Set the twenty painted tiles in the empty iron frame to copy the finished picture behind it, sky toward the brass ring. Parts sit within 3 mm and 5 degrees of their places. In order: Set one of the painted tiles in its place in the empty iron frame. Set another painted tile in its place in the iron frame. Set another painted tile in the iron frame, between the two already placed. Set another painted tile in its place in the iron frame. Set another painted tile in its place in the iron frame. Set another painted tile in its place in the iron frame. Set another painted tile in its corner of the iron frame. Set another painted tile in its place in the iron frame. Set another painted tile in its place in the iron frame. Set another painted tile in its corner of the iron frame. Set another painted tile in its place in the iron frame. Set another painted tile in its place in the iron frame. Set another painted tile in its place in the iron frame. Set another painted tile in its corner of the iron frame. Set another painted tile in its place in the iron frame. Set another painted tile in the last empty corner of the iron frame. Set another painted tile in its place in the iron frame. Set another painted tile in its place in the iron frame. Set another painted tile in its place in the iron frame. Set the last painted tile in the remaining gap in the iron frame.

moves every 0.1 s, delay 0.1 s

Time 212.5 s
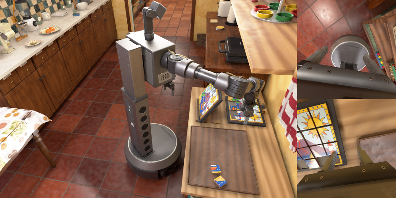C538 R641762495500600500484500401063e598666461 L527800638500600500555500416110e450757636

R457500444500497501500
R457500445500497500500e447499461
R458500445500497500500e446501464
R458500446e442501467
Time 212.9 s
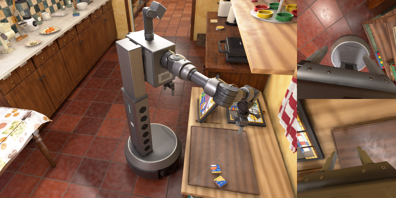C538 R624762474500600500488500401063e578665446 L527800638500600500555500416110e450757636

R457500445500498500500e444499472
R457500445500497500500e443498476
R458499445500497500500e445494481
R458500445500497500500e450494484
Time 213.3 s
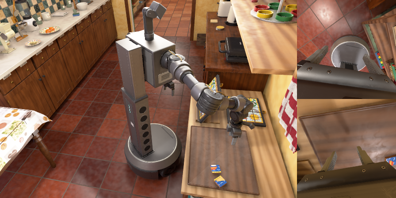C538 R607762453500600500491500400063e556665437 L527800638500600500555500416110e450757636

R458500444500497500500e451491490
R457501444500497500500e453493491
R457501444500497500500e458492494
R458503446500497500500e464495497
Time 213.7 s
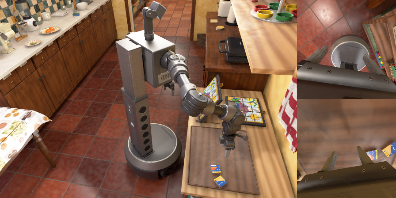C538 R591763433500600500495500400063e538662434 L527800638500600500555500416110e450757636

R464505454500497500500e473496498
R471508462499497500500e481501499
R482509475e491502500
R489511485500498500500
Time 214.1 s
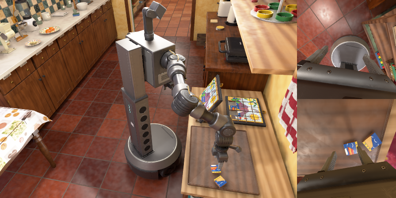C538 R579765418500600500499500400063e530661434 L527800638500600500555500416110e450757636

R495510494
R499506498500499500500
R500503500
hold
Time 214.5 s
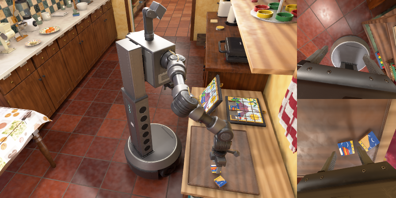C538 R577768416500600501500501400063e531662434 L527800638500600500555500416110e450757636

hold
R500500501
hold
R500503500
R500509500499499500500
R500512500
R500512500
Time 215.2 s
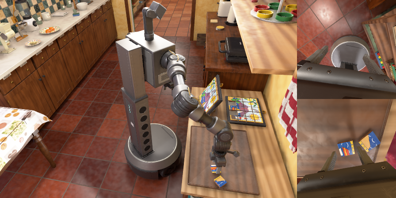C538 R577771416500600500501500400063e532664434 L527800638500600500555500416110e450757636

R500509500
R500505500
R500502500
hold
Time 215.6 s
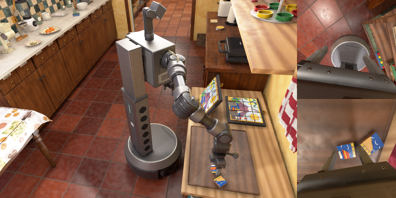C538 R577773416500600500501500400063e532665434 L527800638500600500555500416110e450757636

hold
R500500501500500500481
hold
hold
hold
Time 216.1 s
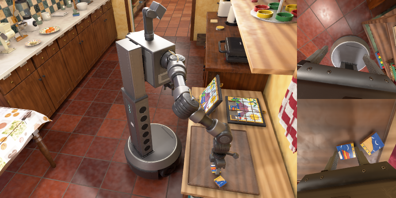C538 R577774416500600500501500400050e532666434 L527800638500600500555500416110e450757636

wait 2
R500491500500500500490
R501483502500501500500
R506476513500506500500e496490500 Le500499500
R514477528500511500500e498494499
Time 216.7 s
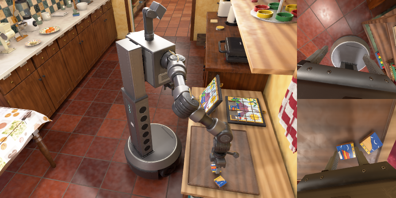C538 R578770417500600500500500400049e531662434 L527800638500600500555500416110e450757636

R524482544500517500500e508501500 Le501499500
R532489555500522500500e520507500
R536495560501525500500e529510502
R538498561501526500500e538513504
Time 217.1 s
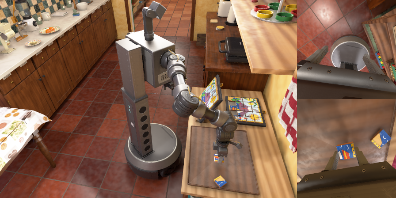C538 R587764433500600499477499403049e536664434 L527800638500600500555500416110e450757636

R538499561501526500500e545513507
R538499561500526500500e550512510
R538499560500526500500e555507514
R537500560500526500500e558504518
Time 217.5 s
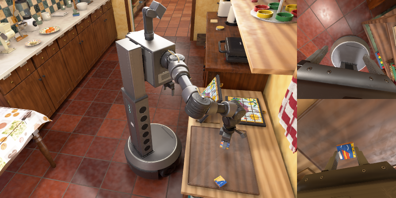C538 R604763459500600500442500418049e555668437 L527800638500600500555500416110e450757636

R537499560500526500500e561499523
R536499562500526500500e562496528
R535499563501526500500
R533500563500526500500
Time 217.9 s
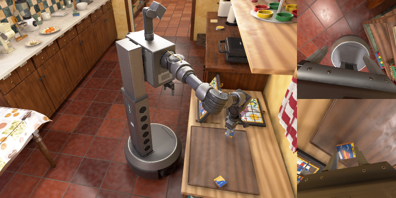C538 R617763479500600499421499439049e578667446 L527800638500600500555500416110e450757636

R531500563500526500500
R529500565500526500500
R526500567500526500500
R523501567500526499500e547494553
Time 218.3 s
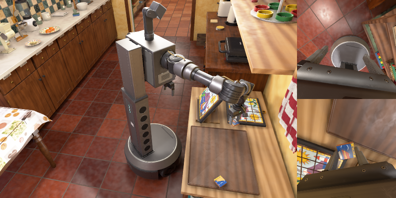C538 R631764506499600499404499472049e600665463 L527800638500600500555500416110e450757636

R518502561500526499500
R513503552500525500500
R508505539501524500500
R505507526500521500500
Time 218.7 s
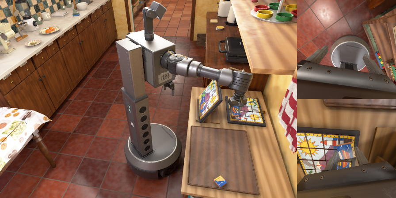C538 R637765526499600499400499505049e613664481 L527800638500600500555500416110e450757636

R502508513500516500500
R501508505500511500500
R500506500
R500504500
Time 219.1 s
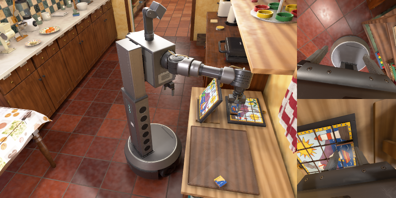C538 R638768530499600499402500521049e615666484 L527800638500600500555500416110e450757636

hold
hold
R500499500500501500500
hold
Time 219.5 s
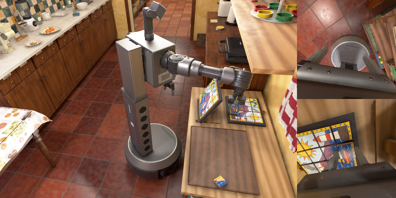C538 R638769530499600499402500521049e615666484 L527800638500600500555500416110e450757636

hold
hold
R499503500
R499507500501500500500
R499508499
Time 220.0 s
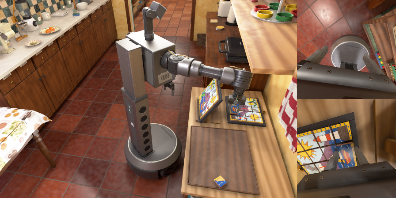C538 R638769530499600500403500522049e615667484 L527800638500600500555500416110e450757636

R500506499
R500503500
R500502500500500500511
R500501501
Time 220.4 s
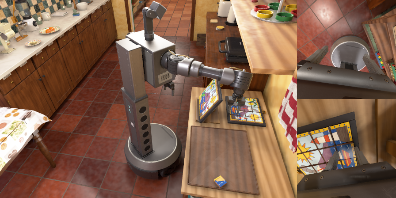C538 R637771529499600500403499522049e615668484 L527800638500600500555500416110e450757636

hold
hold
hold
hold
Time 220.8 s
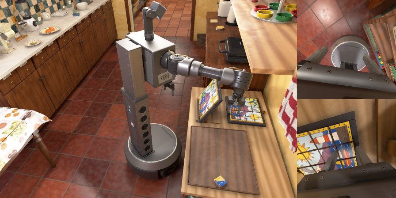C538 R638772530499600500403499522060e615668484 L527800638500600500555500416110e450757636

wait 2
R500491499
R499483496500499500500
R495478483500498500500
R490480467500496500503
R485486451500494500500
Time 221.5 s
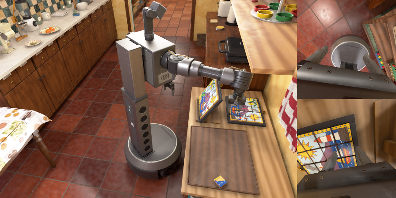C538 R636766526499600500402499521060e611665477 L527800638500600500555500416110e450757636

R482491442500492500500
R479496438500492500500
R478497437500491500500
R476499438499491500500
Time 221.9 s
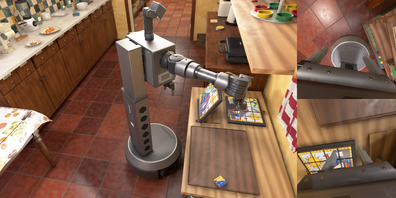C538 R629762504500600501401500511063e595665458 L527800638500600500555500416110e450757636

R476499438499491500500
R475500438499491500500e447507464
R475500438500491500500
R473501440500491500500
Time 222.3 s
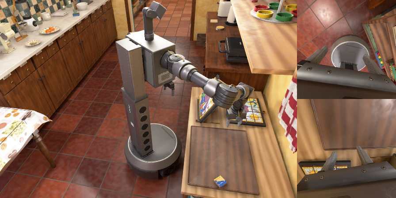C538 R618762478500600500400500497063e575667444 L527800638500600500555500416110e450757636

R473500439500492500500e449496476
R473500440500492500500
R473499439499491500500
R472500440499491500500
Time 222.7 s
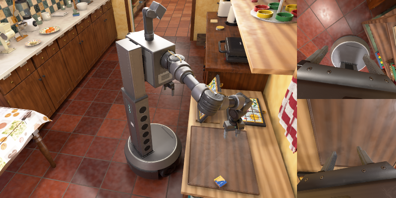C538 R607762455500600500401500486063e556666437 L527800638500600500555500416110e450757636

R472500440500491500500e461494491
R472500440500491500500e466495492
R473500440500491499500e470493494
R472500439499491499500e475491496
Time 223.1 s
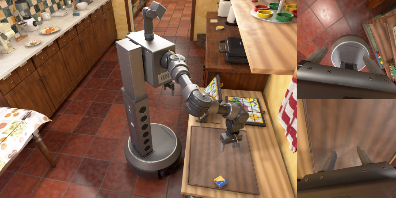C538 R597762436500600501403500476063e543663434 L527800638500600500555500416110e450757636

R472500439499491500500e482493497
R473502440499491500500
R474503441500491500500
R477505447500491500500e502503500
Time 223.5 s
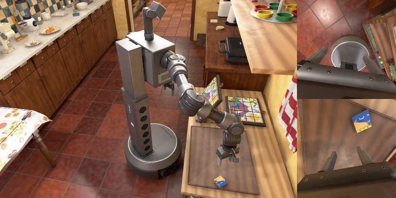C538 R585763410500600500407500463063e538661434 L527800638500600500555500416110e450757636

R482507458500491500500e505509500
R488510472499491500500
R493511483499492500500
R498509493499495500500
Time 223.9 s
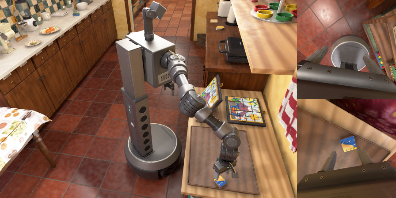C538 R579766398500600500411500454063e541664434 L527800638500600500555500416110e450758636

R499507497500497500500
R500504500
R500501500500499500500
hold
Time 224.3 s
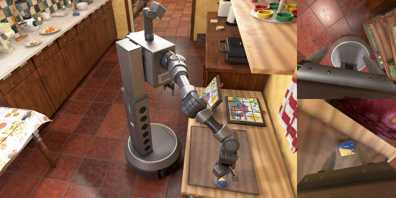C538 R579768397500600500413500450063e542665434 L527800638500600500555500416110e450758636

hold
R500505501
R500511501499499500500
R500513501
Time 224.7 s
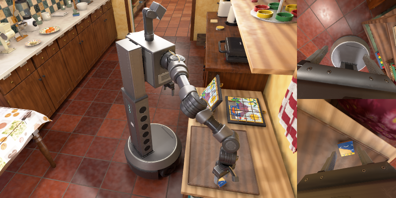C538 R579771397500600500414500450063e542666434 L527800638500600500555500416110e450758636

R500511500
R499507500
hold
R500501500
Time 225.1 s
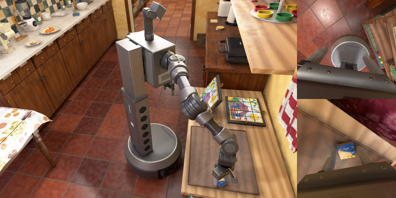C538 R579773397500600499414500449063e543668434 L527800638500600500555500416110e450758636

hold
R500500500500500500481
hold
hold
hold
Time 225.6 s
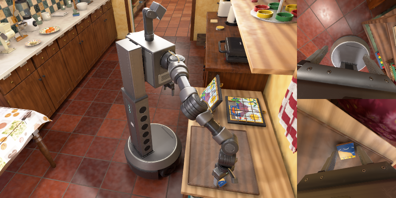C538 R579773397500600499414500449050e543668434 L527800638500600500555500416110e450758636

hold
hold
hold
R500500500500500500490
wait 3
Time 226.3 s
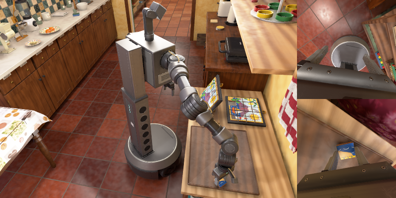C538 R579773397500600499414500449049e543669434 L527800638500600500555500416110e450758636

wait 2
R500491500
R501482503
R505476514500498500500
R511477530500496500500
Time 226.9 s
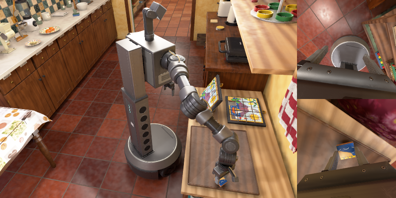C538 R580768398500600499414500449049e541664434 L527800638500600500555500416110e450758636

R519483547500494500500
R524489559500492500500e495493499
R528495566501491500500
R529497567501491500500
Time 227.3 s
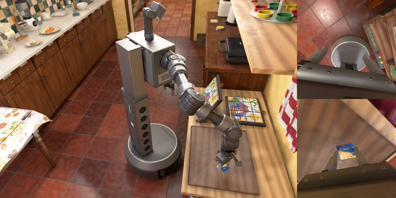C538 R588763418500600499419499441049e539660434 L527800638500600500555500416110e450757636

R529500567501491500500
R531499567500491500500e529505505
R530500566500491500500e533508508
R531499565501491500500e540508508
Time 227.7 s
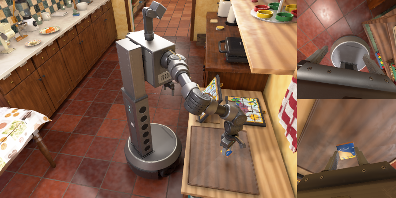C538 R601763443500600499427499432049e549662435 L527800638500600500555500416110e450757636

R531500565501491500500e544505513
R531500565500490500500e550506517
R530500566500490500500e553506521
R530499567500491500500
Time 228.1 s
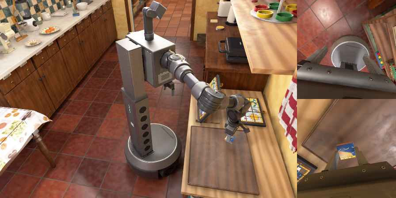C538 R613763468501600499436500423049e567664441 L527800638500600500555500416110e450757636

R529499567501491500500
R528500566501491500500
R527500567500491500500
R526500568500491500500
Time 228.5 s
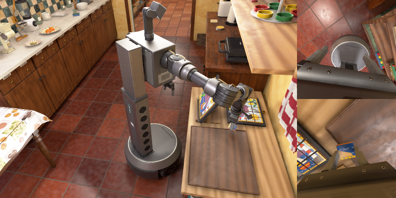C538 R626763496500600499447500415049e589666453 L527800638500600500555500416110e450757636

R525499568500491500500
R524499568500491500500e547501552
R522499569500491500500
R521499570500490500500
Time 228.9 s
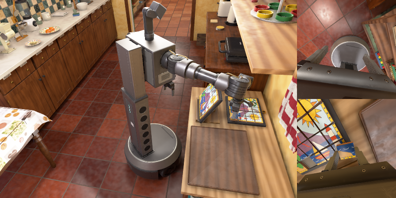C538 R634763518500600499456499410049e607667472 L527800638500600500555500416110e450757636

R518500570500491500500
R517501569500491500500
R513502563501491499500
R510504554501491499500
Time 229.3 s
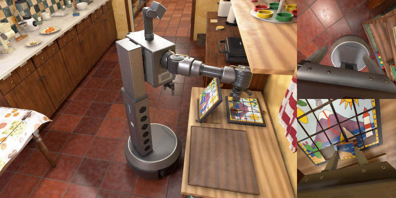C538 R642764547500600499469500405049e620668495 L527800638500600500555500416110e450757636

R506505539500491499500e511500538
R504506527500492500500e508501530
R502507514500494500500
R500509505
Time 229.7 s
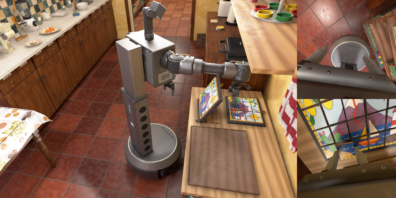C538 R643766556500600499477499403049e623669506 L527800638500600500555500416110e450757636

R500507500500498500500
R500504499
hold
hold
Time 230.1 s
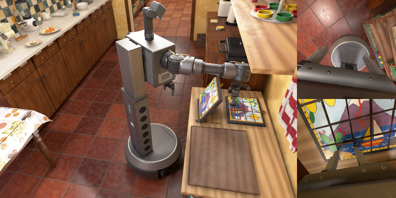C538 R644768556500600499479499402049e623670507 L527800638500600500555500416110e450757636

hold
hold
R500504500500501500500
R500507501
R500509501
